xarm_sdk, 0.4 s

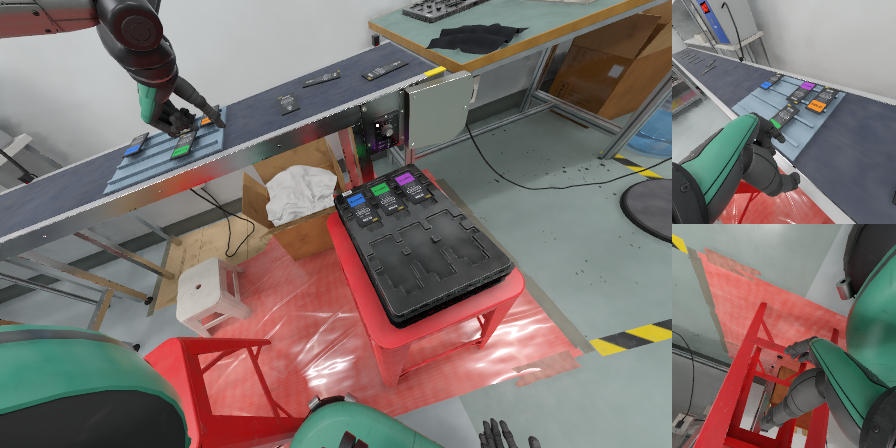R 316 -164 330, 92 38 10, 5 14 -99, 96, tips 15 -12 123, 21 106 124, 4 106 125, -13 107 122, -28 104 102. L 553 500 814, 36 7 -93, 19 -98 0, 34, tips 15 -13 124, 14 -80 126, 6 -43 74, -10 -40 66, -22 -39 59. Base. Head 28 26. Camera 295 40 982, 47 42 -78, 41 -88 -24
right.set_servo_cartesian([315.6, -164.1, 330.0, -84.4, 6.4, -66.9])
right.set_gripper_position(850)
right.move_thumb(15.0, -12.1, 123.1)
right.move_index(21.1, 105.7, 124.2)
right.move_middle(4.0, 106.4, 125.3)
right.move_ring(-12.5, 106.7, 121.6)
right.move_little(-28.1, 104.4, 102.2)
left.set_servo_cartesian([553.4, 500.3, 813.9, -179.9, -21.4, 11.1])
left.set_gripper_position(298)
left.move_thumb(14.9, -13.2, 124.0)
left.move_index(14.4, -80.2, 125.6)
left.move_middle(6.2, -43.4, 74.1)
left.move_ring(-9.8, -40.5, 65.9)
left.move_little(-21.5, -39.3, 59.2)
base.move(0.0, 0.0, 0.0)
head.move(28.0, 25.9)

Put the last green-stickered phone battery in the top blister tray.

right.set_servo_cartesian([315.5, -164.2, 330.0, -84.4, 6.4, -66.9])
right.move_thumb(14.9, -12.0, 123.1)
right.move_index(21.1, 105.6, 124.3)
right.move_ring(-12.6, 106.7, 121.6)
left.set_servo_cartesian([536.1, 598.4, 806.6, -179.7, -23.8, 32.7])
left.move_thumb(15.0, -13.2, 124.0)
left.move_index(14.4, -80.4, 125.6)
left.move_middle(6.2, -43.3, 74.0)
left.move_ring(-9.8, -40.3, 65.6)
left.move_little(-21.5, -39.4, 59.5)
base.move(0.1, 0.2, 0.0)
